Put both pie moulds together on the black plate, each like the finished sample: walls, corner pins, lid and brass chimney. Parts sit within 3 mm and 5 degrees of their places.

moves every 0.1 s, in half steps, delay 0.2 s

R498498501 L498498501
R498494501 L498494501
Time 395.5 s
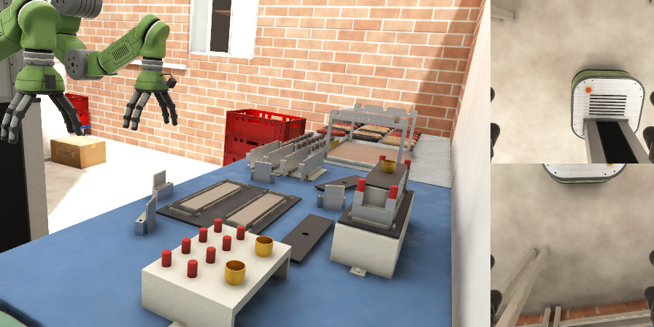C516 R385552461500600500560500580126t518426647i518574647m482574647r482426647e315516478 L433552519500600500440500420126t518574647i518426647m482426647r482574647e371516556

R498482501e500482500 L498482501e500482500
R496464501e500466500 L498464501e500466500
R496452501e502458499 L496450501e502458499
R498452501e502460499 L496450501e502460499
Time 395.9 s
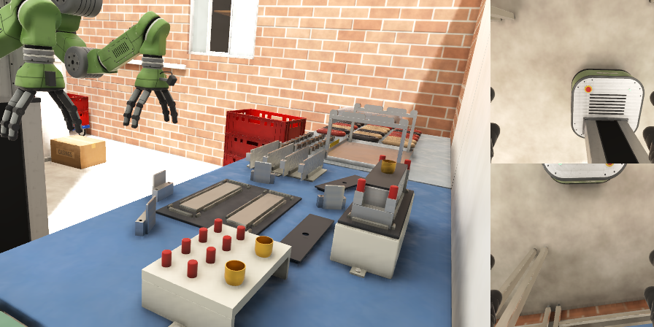C516 R385550461500600500560500580126t518426647i518574647m482574647r482426647e315514478 L433550519500600500440500420126t518574647i518426647m482426647r482574647e371514556

R498454501e502458499 L498456501e502460499
R498456501e500458500 L498458501e502458499
R498458501e500458500 L498458501e500458500
R498462501e498458501 L498462501e498458501
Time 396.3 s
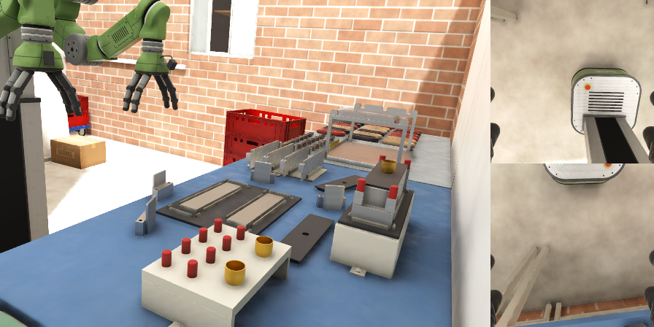C516 R385538461500600500560500580126t518426647i518574647m482574647r482426647e315505478 L433538519500600500440500420126t518574647i518426647m482426647r482574647e371505556

R498474501e498468501 L498474501e498468501
hold
hold
L498498501
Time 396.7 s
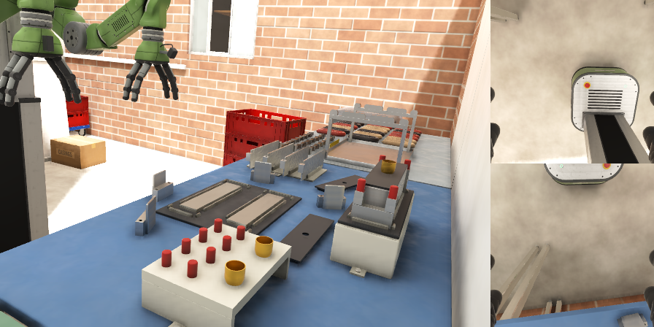C516 R385532461500600500560500580126t518426647i518574647m482574647r482426647e315496478 L433532519500600500440500420126t518574647i518426647m482426647r482574647e371496556

hold
hold
B501500500
B506502500
B515505501
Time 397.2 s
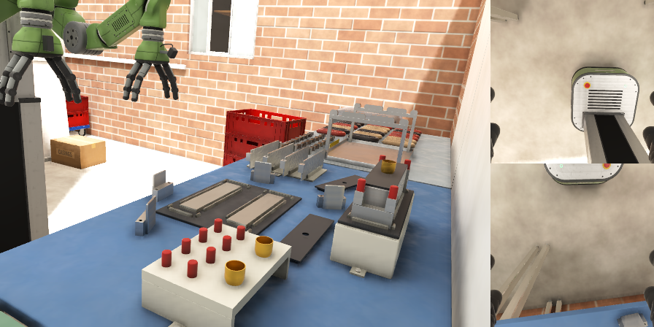C516 R385532461500600500560500580126t518426647i518574647m482574647r482426647e315496478 L433532519500600500440500420126t518574647i518426647m482426647r482574647e371496556

B524508502
B532511502
B539514502
R508502499 B546516503
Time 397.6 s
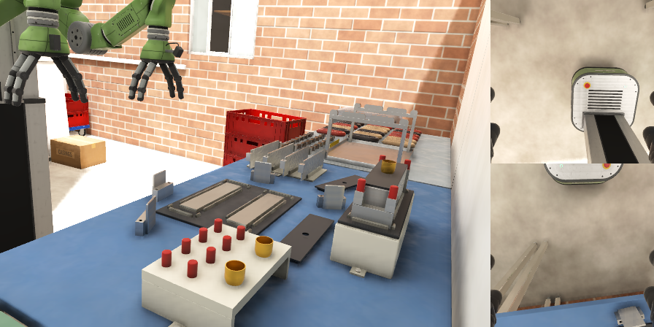C516 R391531459501600500559500581126t518426647i518574647m482574647r482426647e321496476 L439531518501600500441500420126t518574647i518426647m482426647r482574647e376496554

B551517503
B554518503
B555518504
B555518504
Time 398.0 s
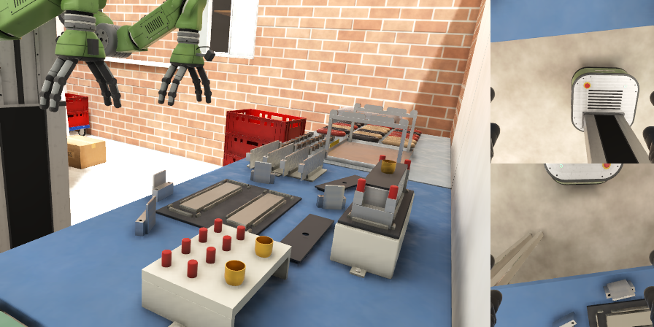C516 R414532453500600500559500581126t518426647i518574647m482574647r482426647e341496470 L461532512500600500441500419126t518574647i518426647m482426647r482574647e396496548

B554518503
B551518503
B546516503
B540513503
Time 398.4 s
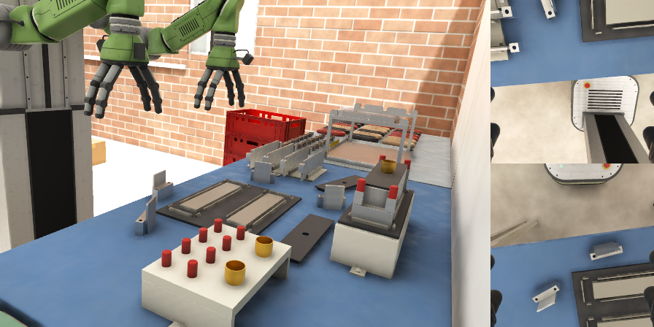C516 R439532445500600500558500582126t518426647i518574647m482574647r482426647e366496462 L486532505500600500442500418126t518574647i518426647m482426647r482574647e420496541

B534511502
B526509502
B517506501
hold
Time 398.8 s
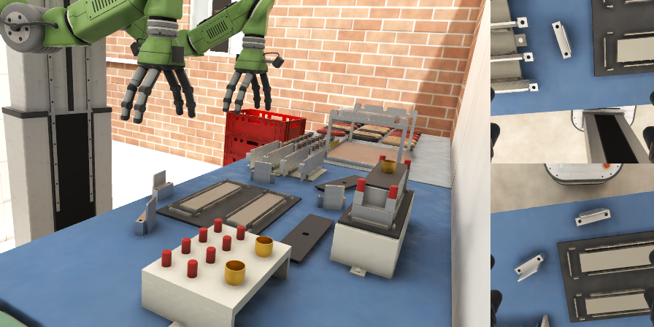C516 R456532442500600500557500582126t518426647i518574647m482574647r482426647e384496457 L502532502500600500443500418126t518574647i518426647m482426647r482574647e438496536

hold
hold
hold
hold
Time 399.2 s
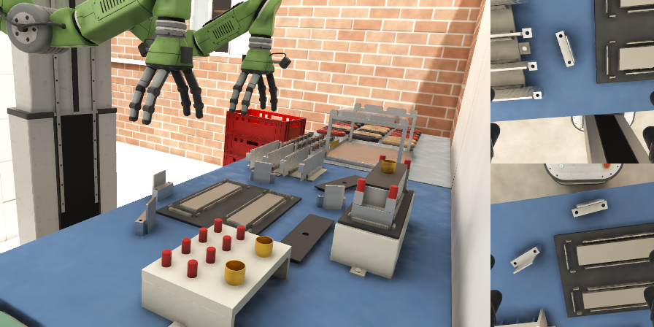C516 R460532441500600500557500582126t518426647i518574647m482574647r482426647e389496456 L506532501500600500443500418126t518574647i518426647m482426647r482574647e442496535

hold
hold
hold
hold
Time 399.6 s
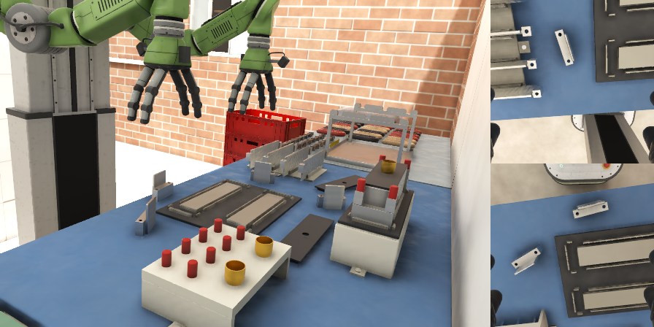C516 R460532440500600500557500582126t518426647i518574647m482574647r482426647e389496455 L506532500500600500443500418126t518574647i518426647m482426647r482574647e442496535

hold
L496498501 E495503
E475515
E450530
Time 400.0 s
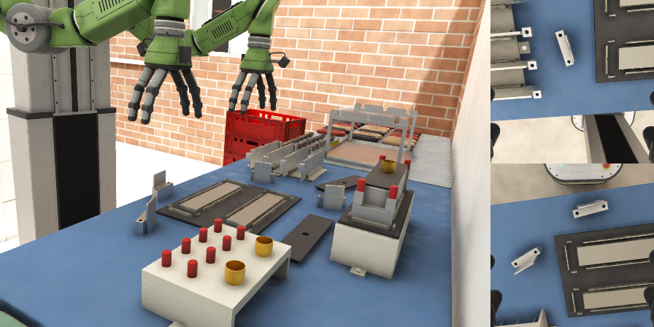C516 R460532441500600500557500582126t518426647i518574647m482574647r482426647e389496455 L506532501500600500443500418126t518574647i518426647m482426647r482574647e442496535

E434540
E439537
hold
hold
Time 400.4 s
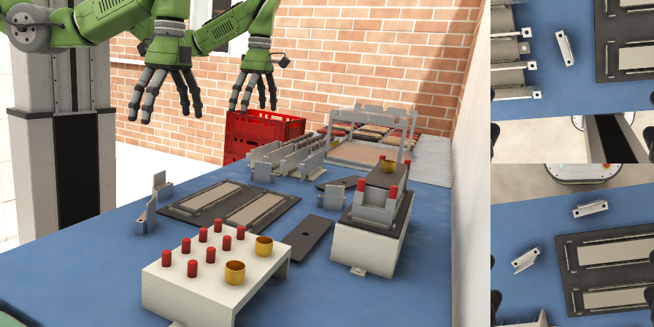C516 R460532440500600500557500582126t518426647i518574647m482574647r482426647e389496455 L506532500500600500443500418126t518574647i518426647m482426647r482574647e442496535

hold
hold
hold
hold
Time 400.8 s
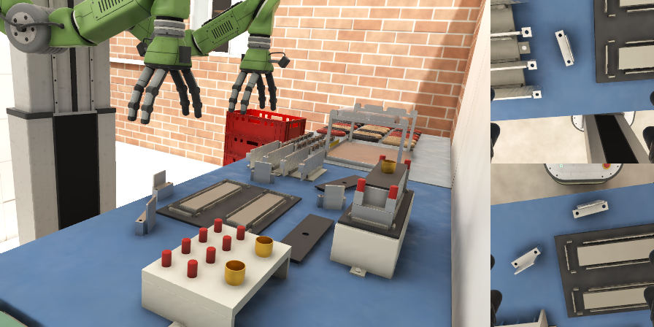C516 R460532441500600500557500582126t518426647i518574647m482574647r482426647e389496455 L506532500500600500443500418126t518574647i518426647m482426647r482574647e442496535

hold
R498504480500488500500t500504500i500496500m500496500r500504500 L504504485500516500500t500495500i500505500m500505500r500495500
R498510455500472500500t500510500i500490500m500490500r500510500 L513510469500534500500t500490500i500510500m500510500r500490500
R501516427500456500500t500512500i500489500m500489500r500511500 L526516450500556500500t500488500i500512500m500512500r500488500
R502520404500442500500t500510500i500489500m500489500r500511500 L536520436500574500500t500490500i500511500m500511500r500489500
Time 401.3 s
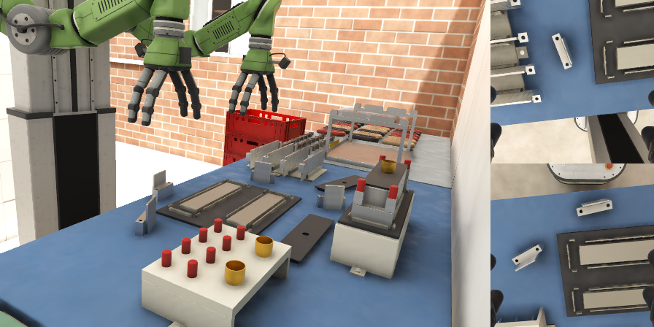C516 R460532437500600500551500586126t518429647i518571647m482571647r482429647e390496455 L507533498500600500436500423126t518571647i518429647m482429647r482571647e444497534

R499524389500434500500t500507500i500489500m500489500r500511500e516514481 L545524428499586498500t500493500i500511500m500511500r500489500e555514457
R493528384497428499500t500505500i500489500m500489500r500511500e509502484 L550526429499590498500t500495500i500511500m500511500r500489500e554502455
R481528384497424499500t500505500i500489500m500489500r500511500e506500484 L554526434499592498500t500495500i500511500m500511500r500489500e554494455
R467526389497424499500t500506500i500489500m500489500r500511500e505498482 L555524438498592497500t500494500i500511500m500511500r500489500e556500454
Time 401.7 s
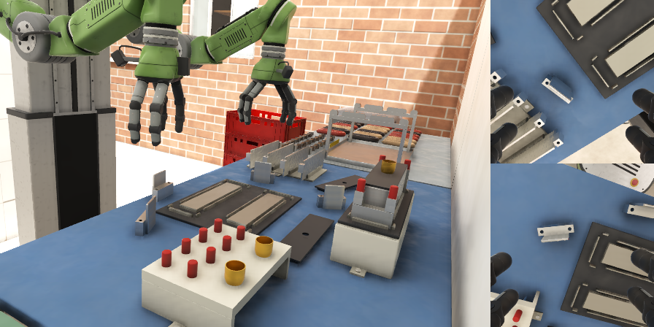C516 R460537416500600501509499600099t518442647i518556647m482556647r482444647e395500450 L516538484499600501405500470098t518558647i518444647m482444647r482556647e454500526

R448524397497424499500t500507500i500489500m500489500r500511500 L560524442498592497500t500493500i500511500m500511500r500489500
R432524408497426499500t500508500i500489500m500489500r500511500 L565524446499592498500t500492500i500511500m500511500r500489500
R420524426497432499500t500509500i500489500m500489500r500511500 L570524450497592499500t500491500i500512500m500512500r500488500
R414522443497442499500t500509500i500488500m500488500r500512500 L573528454496592498500t500491500i500512500m500512500r500488500
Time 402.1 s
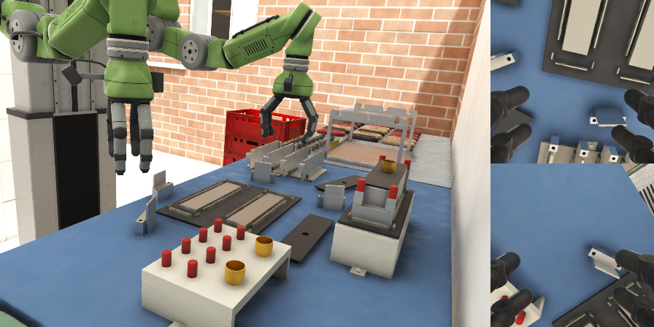C516 R451543392500600501453499588078t518450647i518543647m482543647r482457647e396500443 L529544470499600501408499538077t518550647i518457647m482457647r482543647e467500516

R426516463497456499500t500509500i500488500m500488500r500512500 L578530461498592497500t500491500i500512500m500512500r500488500
R445510480498472501500t500510500i500487500m500487500r500513500 L578534466498592497500t500490500i500513500m500513500r500487500
R471504493498486501500t500512499i500487499m500487499r500513499 L573538472498582497500t500488500i500512500m500512500r500488500
R490500500t500512499i500494499m500494499r500506499 L561542480498566497500t500488500i500506500m500506500r500494500
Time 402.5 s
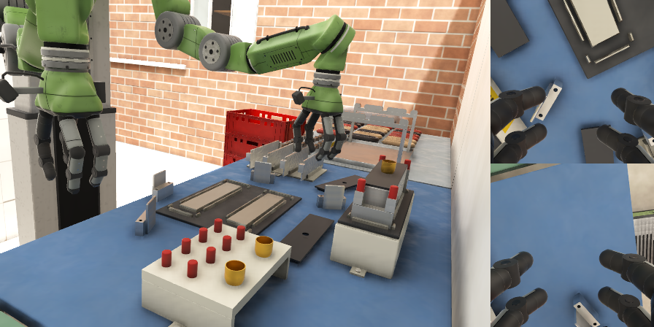C516 R435548381501600500423501563053t518461647i518529647m482529647r482471647e392506441 L545550460499600501454498589052t518539647i518471647m482471647r482529647e482499505

Rt500512500i500495500m500495500r500505500 L538544491498540497500t500487500i500505500m500505500r500496500
Ri500499500m500499500r500501500 L516540499498516497500t500497499i500506498m500506498r500494498
Rt500506498i500487496m500487496r500513496 L504524502498506497500t500488496i500520493m500520493r500480493
Rt500502500i500499500m500499500r500501500 L498506504498502497500t500495500i500500499m500500499r500499500
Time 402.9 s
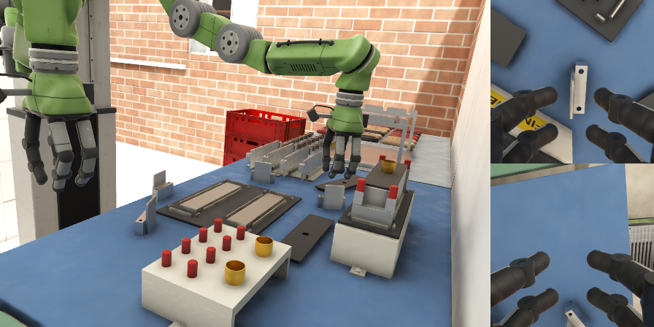C516 R433549380500600500420500560028t518476647i518520647m482520647r482480647e390508442 L556560455499600501493499600027t518524647i518480647m482480647r482520647e493492499

Rt500504499i500496499m500496499r500504499 Lt500491498i500508497m500508497r500492497
Rt500513496i500486494m500486494r500514494 Lt500501501i500490503m500490503r500510503
Rt500502501i500503501m500503501r500497501 Lt500502501
Li500492503m500492503
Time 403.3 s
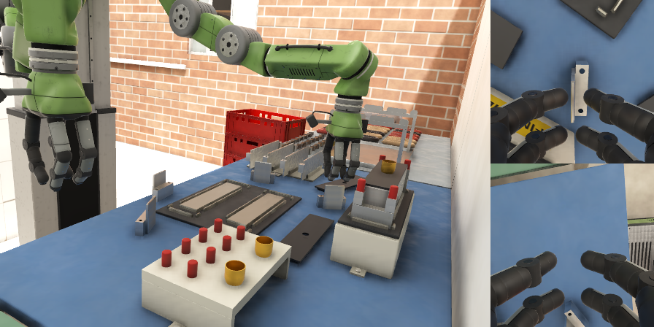C516 R433548380500600500420500561018t518481646i518514645m482514645r482486645e390508442 L556562456500600500495500600010t518516645i518490644m482490644r482510644e493493499

R499498503
hold
Rt500499500
hold
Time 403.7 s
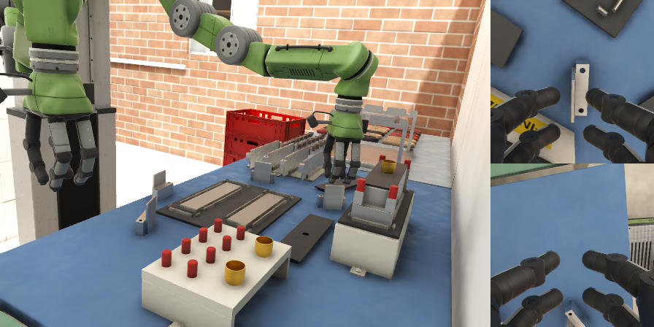C516 R433548380500600500420500561019t518482647i518517646m482517646r482483646e390508442 L557562455500600500494500600021t518519646i518482647m482482647r482518646e493494499

hold
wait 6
R497498502 L497498502
hold
hold
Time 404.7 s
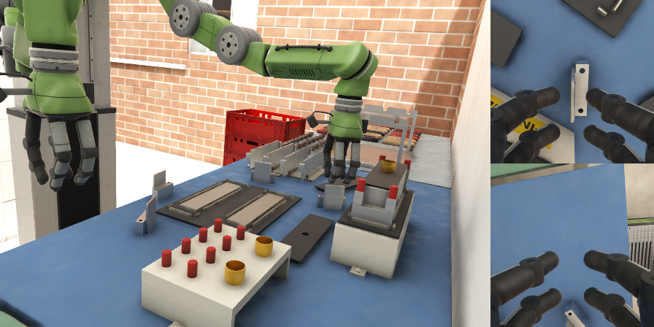C516 R433548380500600500420500561020t518482647i518518646m482518646r482482646e390508442 L556562456500600500494500600021t518519646i518482647m482482647r482518646e492494499

L498496504
hold
L497502502t500497500i500503500m500503500r500498500
L497518502500498500500t500495500i500505500m500505500r500496500
L495532503t500495500i500505500m500505500r500496500
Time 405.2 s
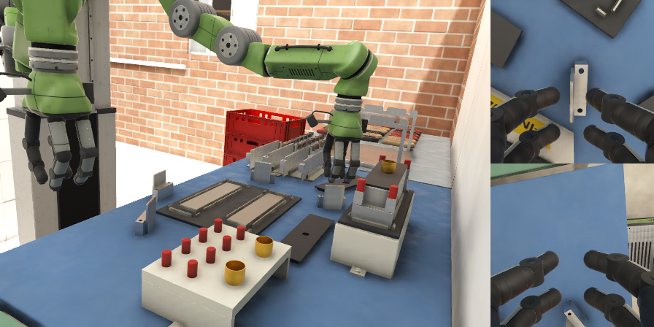C516 R433548380500600500420500561020t518482647i518518646m482518646r482482646e390508442 L556562456500600500494500600021t518519646i518482647m482482647r482518646e492494500

L495534503t500495500i500505500m500505500r500496500
L497528502t500495500i500505500m500505500r500496500
L498514501t500495500i500505500m500505500r500496500
L497504502t500495500i500505500m500505500r500495500
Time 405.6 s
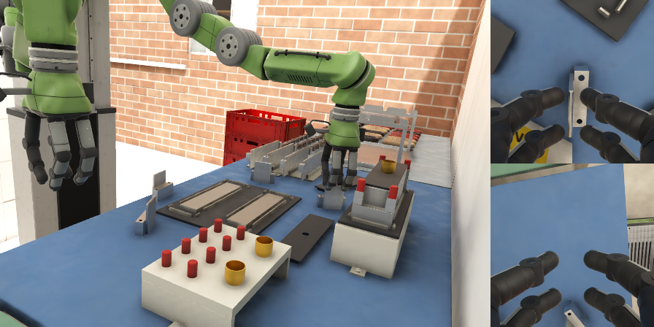C516 R433548380500600500420500561020t518482647i518518646m482518646r482482646e390508442 L556568456500600500494500600010t518513646i518487647m482487647r482515646e492494499

Lt500495500i500506500m500506500r500495500
Lt500500499i500501500r500495500
Lt500498499i500503499m500502499r500499500
Lt500492497i500511495m500510495r500491496
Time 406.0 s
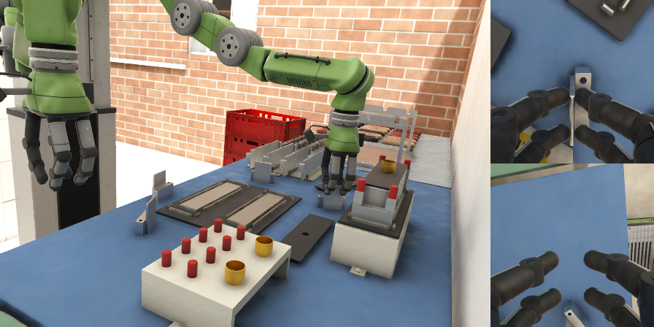C516 R433548380500600500420500561020t518482647i518518646m482518646r482482646e390508442 L556570456500600500494500600001t518508647i518491647m482492647r482510647e493495499

Lt500486494i500520490m500518490r500483491
Lt500483491i500525486m500523486r500477487
L497496502m500523487r500478488
L492478503500502500500i500524487m500522488
L480458506500508500500t500485492r500479489
